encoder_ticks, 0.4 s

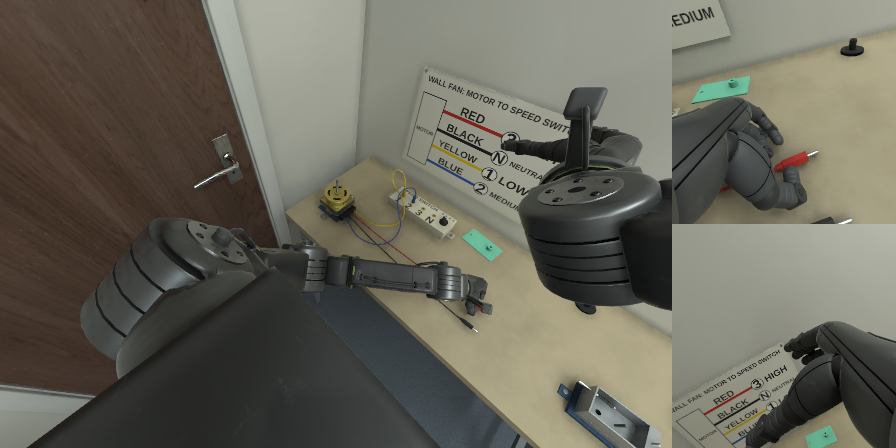R joints 148 4 -124 127 -133 69 25, 484 71 471, 63 68 -37, 75 -65 10, 81, tips 13 -10 103, 18 89 104, 3 90 105, -11 90 102, -24 88 86. L joints 29 18 -57 85 10 -45 76, 533 -19 12, 5 -50 -86, -100 -10 0, 15, tips 14 -20 90, 14 -59 91, 5 -36 62, -8 -34 55, -18 -33 50. Torso joints 794. Camera 105 55 657, 42 45 -79, 72 -69 0
3728,2096,638,3489,530,2837,2327,81,13,-10,103,18,89,104,3,90,105,-11,90,102,-24,88,86,2372,2253,1397,3010,2167,1533,2914,15,14,-20,90,14,-59,91,5,-36,62,-8,-34,55,-18,-33,50,794

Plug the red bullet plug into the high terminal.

3728,2096,638,3490,530,2837,2328,81,13,-10,103,18,89,104,3,90,105,-11,90,102,-24,88,86,2370,2247,1385,2981,2147,1557,2932,7,14,-24,90,14,-51,91,5,-36,63,-8,-34,55,-18,-33,50,794
